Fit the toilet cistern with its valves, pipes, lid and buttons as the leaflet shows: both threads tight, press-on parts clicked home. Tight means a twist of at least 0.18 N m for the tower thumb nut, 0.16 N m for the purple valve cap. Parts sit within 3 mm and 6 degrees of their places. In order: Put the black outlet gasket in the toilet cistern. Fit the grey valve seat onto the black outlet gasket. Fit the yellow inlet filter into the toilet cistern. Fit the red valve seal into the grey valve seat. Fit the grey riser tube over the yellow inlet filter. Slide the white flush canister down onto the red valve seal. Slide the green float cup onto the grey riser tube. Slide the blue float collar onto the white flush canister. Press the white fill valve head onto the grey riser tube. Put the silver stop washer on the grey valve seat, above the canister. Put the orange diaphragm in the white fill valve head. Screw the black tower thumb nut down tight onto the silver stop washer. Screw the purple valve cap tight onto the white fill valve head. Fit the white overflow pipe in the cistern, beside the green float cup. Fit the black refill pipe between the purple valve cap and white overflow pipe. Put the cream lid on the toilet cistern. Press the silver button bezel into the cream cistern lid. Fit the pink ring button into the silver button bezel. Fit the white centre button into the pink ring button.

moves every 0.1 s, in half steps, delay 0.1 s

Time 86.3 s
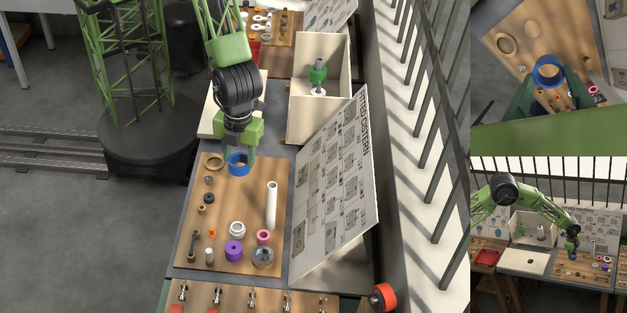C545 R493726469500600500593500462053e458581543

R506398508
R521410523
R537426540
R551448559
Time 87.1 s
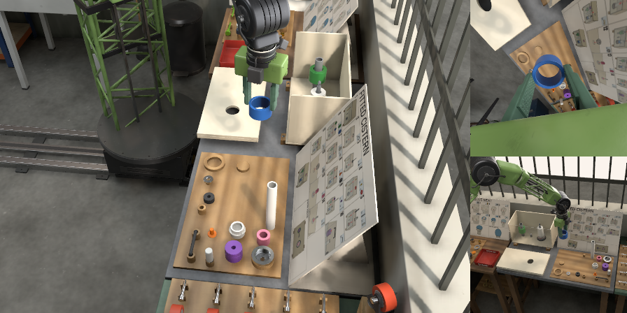C545 R508696487500600500593500463053e463558563

R570502581
R572504582
R572506582
R572506582
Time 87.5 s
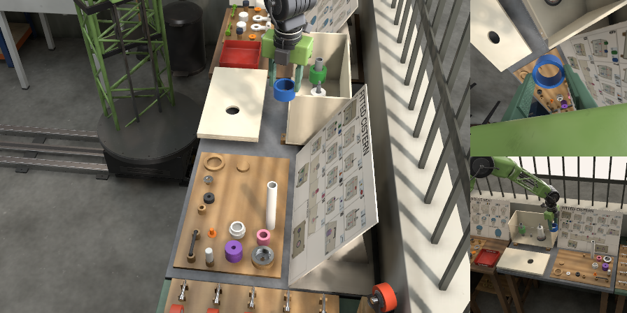C545 R523697504500600500593500462053e473555573

R570508581
R570520578
R566532574
R552548561
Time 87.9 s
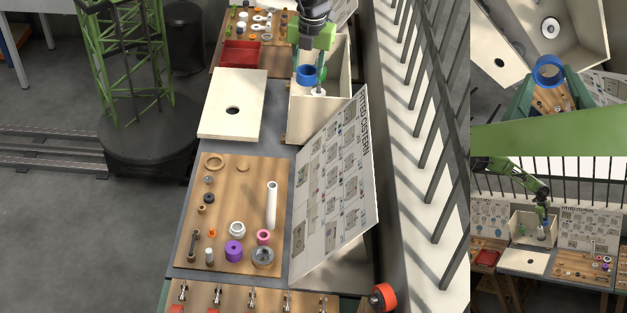C545 R539699522500600500593500462053e484554582

R536556542
R521554523
R510544511
R502524504
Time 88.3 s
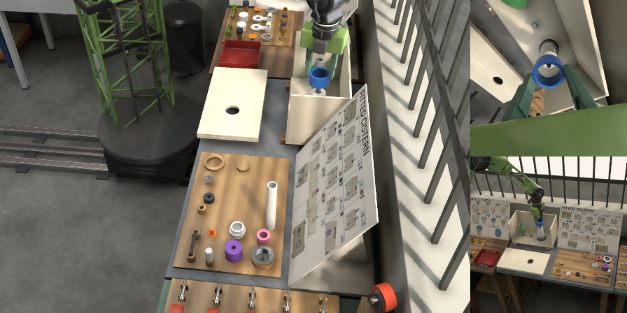C545 R548710531500600500593500463053e493560585

hold
hold
hold
R499512498
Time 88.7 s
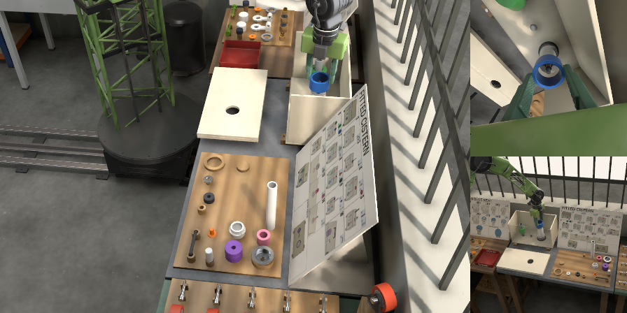C545 R548713532500600500593500462053e495562584

R499522498
R500524500
R500518500
R500518500
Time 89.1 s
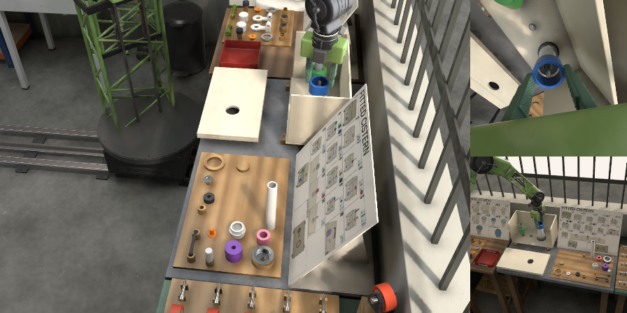C545 R548717532500600500593500462053e496564583

R500518500
R500512500
hold
hold
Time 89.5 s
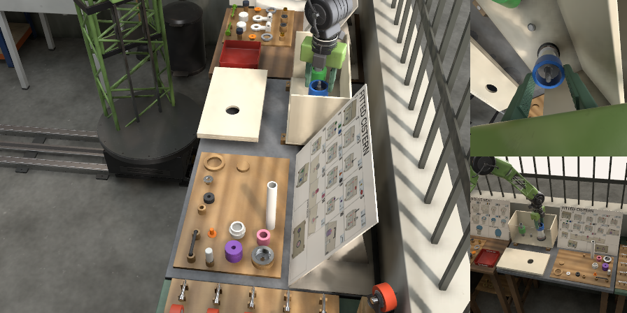C545 R548720532500600500593500462053e497566582

R500518500
R500538500
R500550500
R498550501
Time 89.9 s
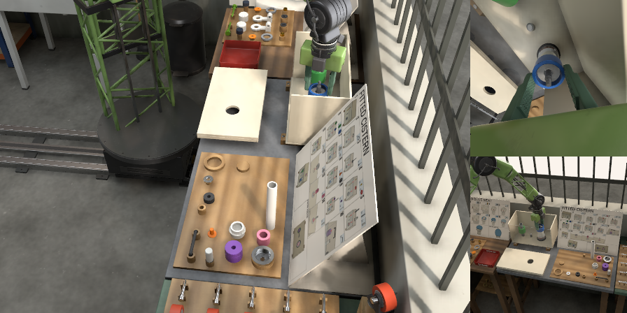C545 R548724532500600500593500462053e498569580

R500544500
R500536500
R500524500
R500516500
